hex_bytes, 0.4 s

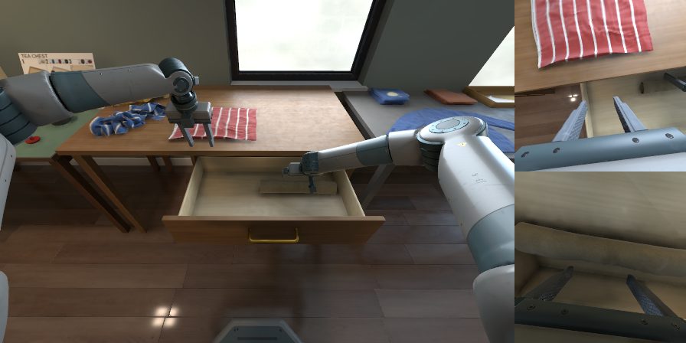R 194 665 635, 0 82 57, -100 0 0, 128. L -206 430 575, 0 97 24, 100 0 -1, 64. Base. Head 0 45. Camera 1330, 0 71 70, 100 0 0

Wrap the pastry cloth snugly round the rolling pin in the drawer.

7C67FA750800800800000800800800800800800805800800800800800
